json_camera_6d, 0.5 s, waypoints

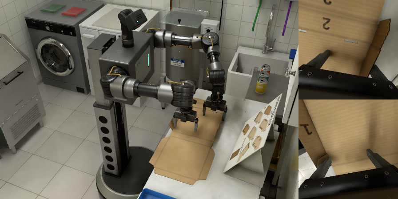R 206 158 1844, 4 79 62, 91 22 -34, 109. L 387 100 1931, 1 78 62, 91 25 -33, 109. Base. Camera 1290, -3 -79 -61
{"right": {"position": [0.206, 0.158, 1.844], "rotation": [0.403, -0.576, 0.711, 0.915, 0.221, -0.339], "gripper": 0.109}, "left": {"position": [0.387, 0.100, 1.931], "rotation": [0.416, -0.570, 0.709, 0.909, 0.249, -0.334], "gripper": 0.109}, "base": [0.000, 0.000, 0.000]}

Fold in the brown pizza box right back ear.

{"right": {"position": [0.257, 0.155, 1.767], "rotation": [0.403, -0.576, 0.711, 0.915, 0.224, -0.337], "gripper": 0.110}, "left": {"position": [0.386, 0.108, 1.938], "rotation": [0.415, -0.571, 0.708, 0.909, 0.226, -0.351], "gripper": 0.109}, "base": [0.000, 0.000, 0.000]}
